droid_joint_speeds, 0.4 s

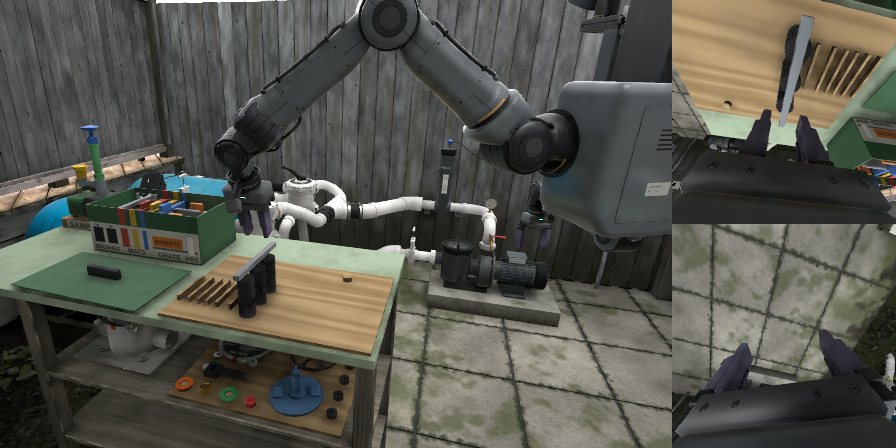R joints 27 1 4 72 -2 -99 -2, 583 -278 782, 0 0 -100, 0 100 0, 94. L joints -3 133 -75 89 18 49 86, 225 739 1037, 31 -16 -94, 46 89 0, 36. Torso joints 411. Base. Camera -663 745 1373, 92 -20 -35, -20 -98 2

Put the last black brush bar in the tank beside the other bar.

[0.00, 0.00, 0.00, 0.00, 0.00, 0.00, 0.00, 0.00, -0.01, -0.05, 0.00, -0.02, -0.01, -0.03, -0.02, 0.61, 0.000, 0.000, -0.001, 0.000]
